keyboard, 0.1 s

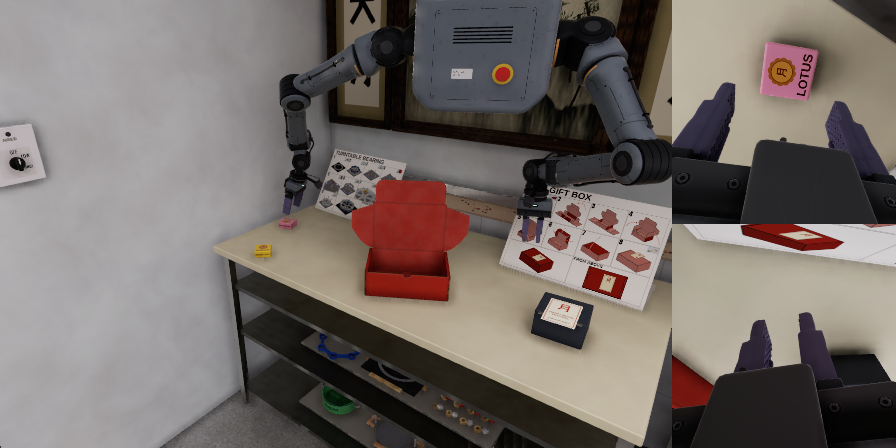R 594 588 1256, 0 99 -12, 91 -5 -41, 27. L -192 642 1703, -25 96 10, 37 0 93, 83. Base. Camera 1533, -1 39 92, 100 2 0

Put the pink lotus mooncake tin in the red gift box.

L> f1 w1
